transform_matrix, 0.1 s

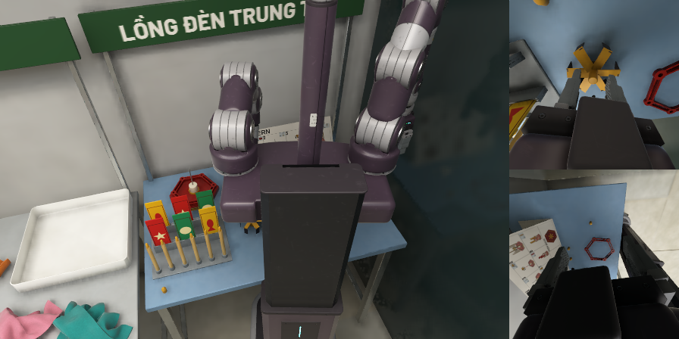R 260 -311 383, 0 0 -100, -93 -38 0, 94. L 217 172 47, -1 0 -100, -14 -99 0, 44. Base. Camera -665 77 1140, 72 6 -69, 4 -100 -5
right matrix: 0.379 -0.925 0.000 0.260 -0.925 -0.379 0.002 -0.311 -0.002 -0.001 -1.000 0.383; gripper: 0.094
left matrix: 0.989 -0.144 -0.008 0.217 -0.144 -0.990 -0.001 0.172 -0.008 0.002 -1.000 0.047; gripper: 0.044
base: 0.000 0.000 0.000

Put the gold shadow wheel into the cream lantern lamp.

right matrix: 0.379 -0.925 0.000 0.260 -0.925 -0.379 0.003 -0.311 -0.003 -0.001 -1.000 0.383
left matrix: 0.990 -0.143 -0.008 0.217 -0.143 -0.990 0.000 0.172 -0.007 0.001 -1.000 0.043
